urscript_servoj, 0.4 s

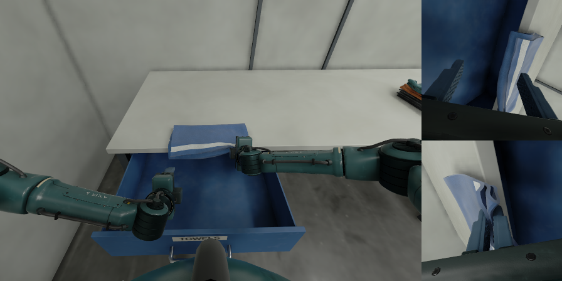R joints 73 27 -107 87 10 -56 10, 622 -106 837, 83 3 -56, -56 0 -83, 7. L joints 69 37 -113 123 0 -84 19, 452 122 851, 82 1 -57, 57 1 82, 74. Torso joints 399. Base. Head 0 42. Camera 113 0 1334, 74 0 -67, 0 -100 0
servoj([1.2686, 0.4655, -1.8631, 1.5149, 0.1735, -0.9722, 0.1683]) # right
rq_move(239) # right
servoj([1.2099, 0.6465, -1.9654, 2.1423, 0.0055, -1.4697, 0.3246]) # left
rq_move(83) # left
set_torso([0.399])
set_base([0.000, 0.000, 0.0000])
set_head([-0.0001, 0.7313])

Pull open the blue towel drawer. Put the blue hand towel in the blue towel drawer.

servoj([1.2669, 0.4639, -1.8638, 1.5104, 0.1764, -0.9683, 0.1672]) # right
rq_move(245) # right
servoj([1.1583, 0.5521, -1.9990, 1.8341, -0.2333, -1.3425, 0.4354]) # left
rq_move(69) # left
set_torso([0.400])
set_head([-0.0001, 0.7288])
